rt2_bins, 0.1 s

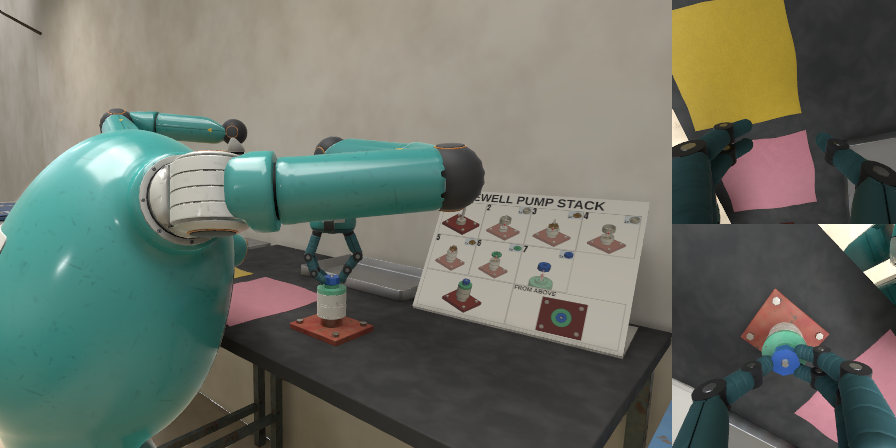R 347 -77 112, 1 1 -100, -83 55 0, 20, tips 0 -19 144, 12 19 146, -12 17 145. L 324 420 168, 0 0 -100, 100 0 0, 68, tips 0 43 145, 12 -42 146, -12 -42 146. Base. Camera -121 -859 356, 51 84 -15, 86 -52 1

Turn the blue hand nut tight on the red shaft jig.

0 128 128 128 128 129 88 245 128 128 128 128 128 128 128 128 128 128 128 128 128 128 128 115 128 128 128 128 128 128 128 128 128 128 128 128
